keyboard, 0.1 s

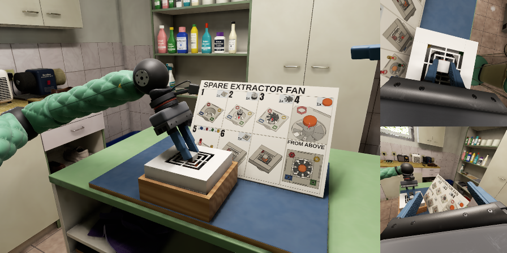R 322 -2 455, -54 7 84, 77 -37 52, 110. L -6 258 568, 44 87 -23, -48 1 -88, 27. Camera 1263, -1 32 95, 100 2 0

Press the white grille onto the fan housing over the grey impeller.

L> f1 s1 z13
